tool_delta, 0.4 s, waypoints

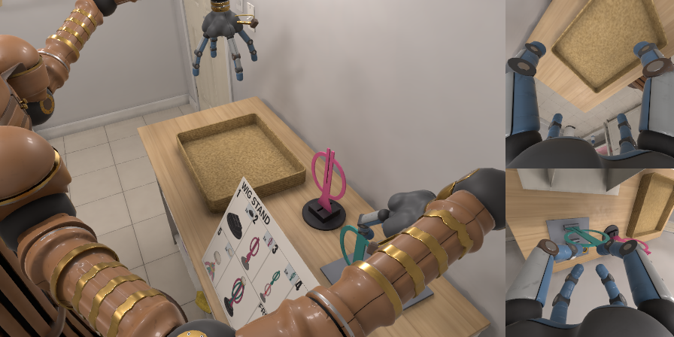R 243 594 482, -18 86 47, 36 -39 85, 44, tips 0 -32 179, 31 0 179, 0 32 179, -32 0 179. L -116 519 1205, 0 100 0, 46 0 -89, 195, tips 0 110 179, 110 0 179, 0 -110 179, -110 0 179. Base. Camera 1672, -3 63 77, 100 4 0

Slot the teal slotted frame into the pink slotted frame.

R494492561500500501501t500500500i500500500m500500500r500500500 L500500500500500500500 B500500500
